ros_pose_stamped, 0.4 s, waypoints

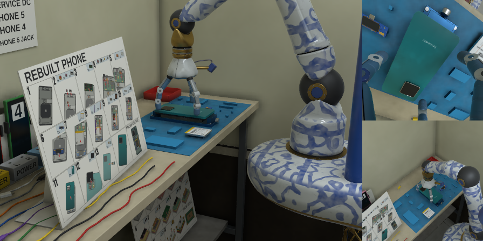R 474 -37 54, 0 0 -100, 1 100 0, 129, tips 0 -73 147, 63 37 147, -63 36 147. Base. Camera -145 1287 477, 41 -86 -31, -90 -43 0
pose: {position: {x: 0.4740, y: -0.0370, z: 0.0538}, orientation: {x: -0.003, y: -1.000, z: 0.002, w: 0.002}}
gripper: {position: 0.1294}
thumb: {thumb_x: 0.0000, thumb_y: -0.0728, thumb_z: 0.1469}
index: {index_x: 0.0628, index_y: 0.0366, index_z: 0.1468}
middle: {middle_x: -0.0629, middle_y: 0.0361, middle_z: 0.1472}
base: {forward: 0.0000, left: 0.0000, turn_left: 0.000}

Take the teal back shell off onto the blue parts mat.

pose: {position: {x: 0.4750, y: -0.0366, z: 0.0330}, orientation: {x: -0.003, y: -1.000, z: 0.000, w: -0.001}}
gripper: {position: 0.1298}
index: {index_x: 0.0629, index_y: 0.0369, index_z: 0.1471}
middle: {middle_x: -0.0633, middle_y: 0.0362, middle_z: 0.1471}
base: {forward: 0.0002, left: 0.0000, turn_left: 0.000}
